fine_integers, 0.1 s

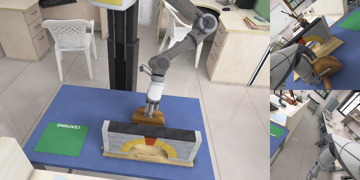R 488 -376 495, 0 0 -100, 100 0 0, 104, tips 9 -10 133, 25 112 135, 7 113 135, -11 113 131. L 499 441 102, -1 -1 -100, -98 -21 2, 63, tips 12 -11 134, 26 -90 135, 6 -91 135, -11 -43 71. Base. Camera 1141 606 799, -70 -27 -66, -39 92 4
48831,-37579,49540,-22205,-22203,25,10370,876,-997,13307,2490,11225,13492,653,11268,13534,-1139,11308,13135,49946,44104,10232,24286,-19690,-97,6317,1209,-1103,13404,2579,-9016,13550,644,-9063,13549,-1056,-4340,7130,0,0,0

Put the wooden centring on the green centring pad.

48820,-37562,49550,-22201,-22199,34,10370,877,-993,13308,2491,11222,13493,654,11266,13535,-1140,11305,13136,49897,44054,8642,24359,-19797,-11,6356,1171,-1090,13400,2578,-9030,13550,646,-9107,13546,-1054,-4340,7139,6,3,2
